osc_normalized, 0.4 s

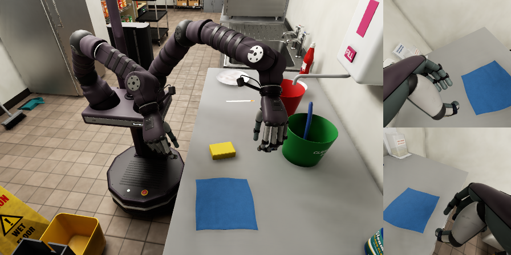R 547 412 165, -7 44 -90, 99 12 -1, 19, tips 15 17 140, 15 67 140, 7 35 80, -9 32 70, -22 32 62. L 515 683 208, 11 -10 -99, -96 -26 -8, 36, tips 15 -16 139, 21 -67 140, 4 -67 140, -13 -68 136, -27 -71 121. Camera 1064 563 706, -76 -14 -64, -16 99 -2

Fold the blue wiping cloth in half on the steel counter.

[0.064, 0.393, -0.376, 0.142, 0.013, 0.040, 0.67, 0.000, 0.000, 0.000, 0.000, 0.000, 0.000, 0.000, 0.000, 0.000, 0.000, 0.000, 0.000, 0.000, 0.000, 0.000, 0.031, -0.033, -0.573, 0.078, 0.091, -0.072, 0.37, 0.000, 0.000, 0.000, 0.000, 0.000, 0.000, 0.000, 0.000, 0.000, 0.000, 0.000, 0.000, 0.000, 0.000, 0.000]
